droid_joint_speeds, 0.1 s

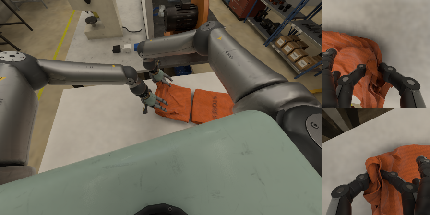R joints 87 12 -114 69 -76 -10 -90, 621 -164 102, 14 -29 -94, -51 -84 18, 6, tips 0 -12 144, 23 79 145, 0 11 146, -23 78 145. L joints 89 11 -116 99 -47 -1 57, 436 -72 101, -6 -30 -95, 48 83 -29, 3, tips 0 12 146, 23 -78 145, 0 -9 147, -23 -77 145. Torso joints 850. Base. Camera 117 -18 735, 42 -13 -90, -29 -96 0

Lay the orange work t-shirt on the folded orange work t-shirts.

[0.33, 0.18, -0.24, 0.41, 0.24, 0.27, 0.13, 1.00, 0.000, 0.000, 0.000, 0.000, 0.000, 0.000, 0.000, 0.000, 0.000, 0.000, 0.000, 0.000, 0.16, -0.09, 0.10, 0.02, -0.22, 0.17, 0.19, 1.00, 0.000, 0.000, 0.000, 0.000, 0.000, 0.000, 0.000, 0.000, 0.000, 0.000, 0.000, 0.000, -0.002, 0.000, 0.000, 0.00]
